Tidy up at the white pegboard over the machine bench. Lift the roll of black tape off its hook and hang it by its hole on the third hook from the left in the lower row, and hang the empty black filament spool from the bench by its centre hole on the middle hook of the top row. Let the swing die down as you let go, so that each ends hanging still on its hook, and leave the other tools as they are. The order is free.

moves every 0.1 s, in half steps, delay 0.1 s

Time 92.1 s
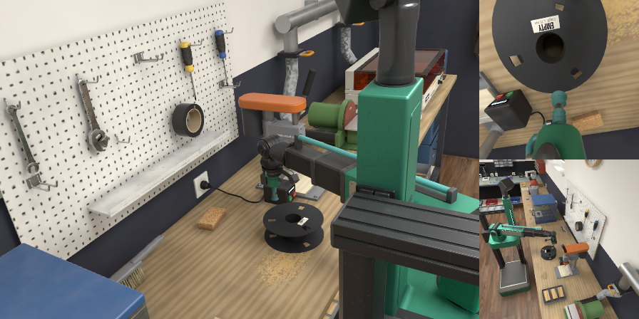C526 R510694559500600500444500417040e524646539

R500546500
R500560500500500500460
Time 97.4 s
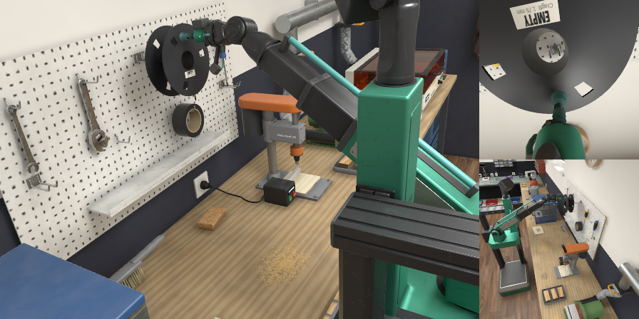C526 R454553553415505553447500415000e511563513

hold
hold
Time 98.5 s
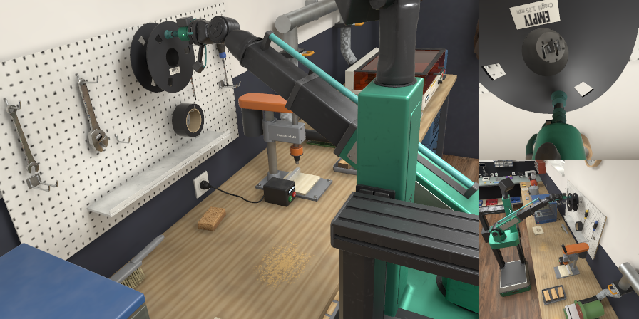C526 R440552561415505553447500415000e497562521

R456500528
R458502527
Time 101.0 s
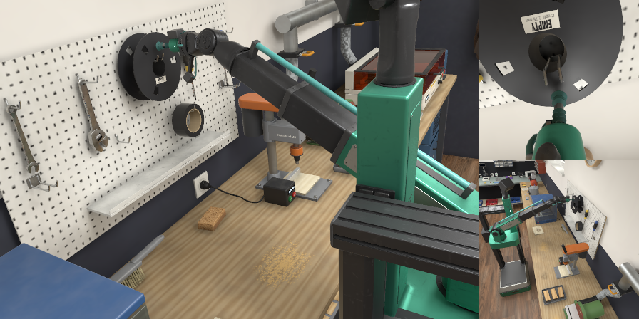C526 R440560561415509552447500415040e496568522

R555508465489500479500
R558510464482500472500
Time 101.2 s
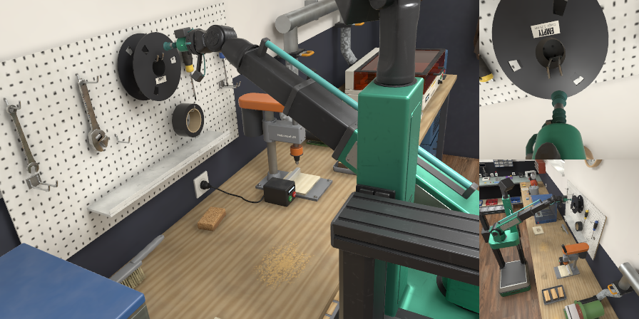C526 R444561559416516552447500415040e501565519

R564512459479500469500
R561512461479500469500
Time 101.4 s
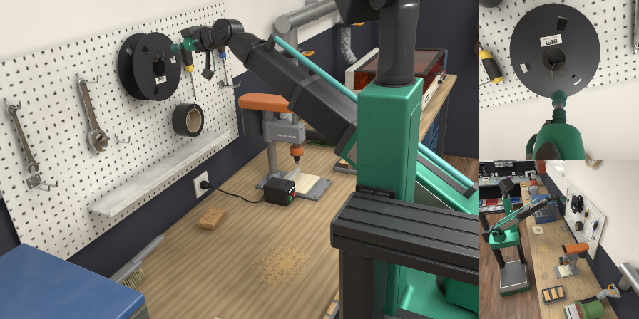C526 R451562554419529550447500415040e506561516

R555512465482500472500
R541508475487500478500
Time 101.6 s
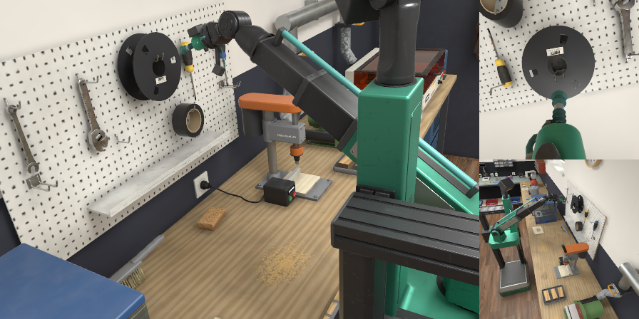C526 R458564550423542548447500415040e510558514

R525506484490500486500
R512502491
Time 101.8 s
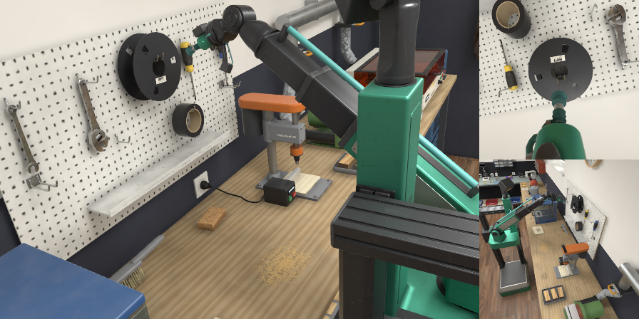C526 R460564549425546547447500415040e511556512

R503500497499500497500
hold
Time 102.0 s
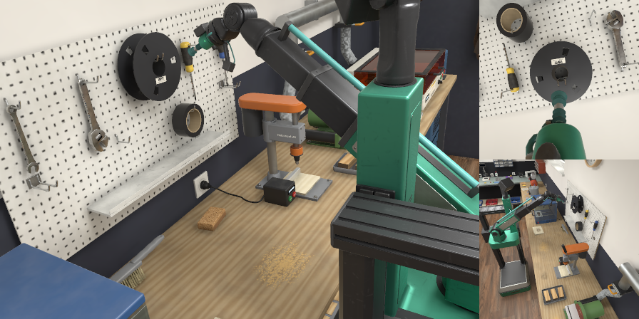C526 R460564549425547547447500415040e512556512

hold
hold
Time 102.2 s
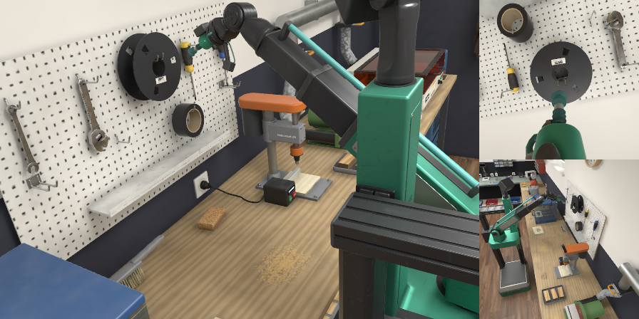C526 R460564549425547547447500415040e511555512

hold
hold
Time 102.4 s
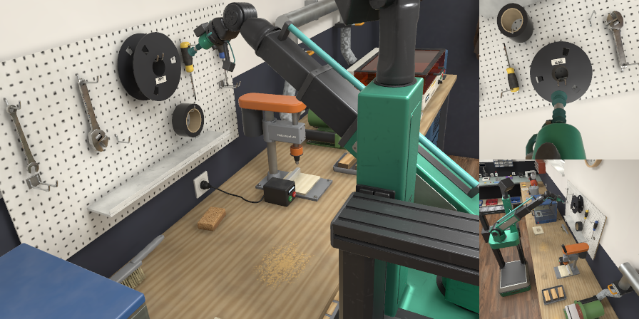C526 R460564549425547547447500415040e511555512

hold
hold
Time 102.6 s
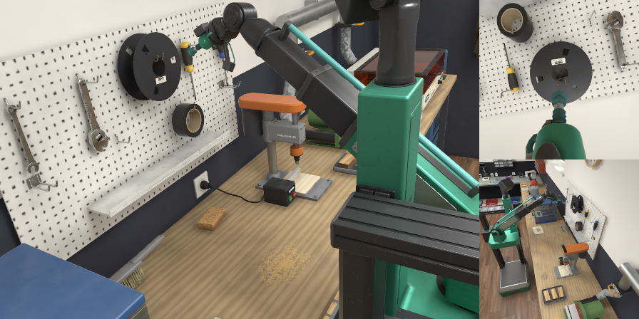C526 R460564549425547547447500415040e511555512

hold
hold
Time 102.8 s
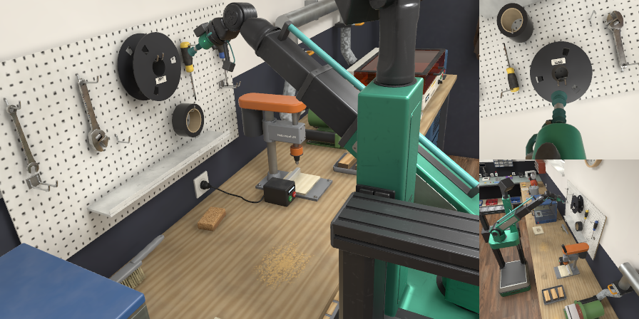C526 R460564549425547547447500415040e511555512

done
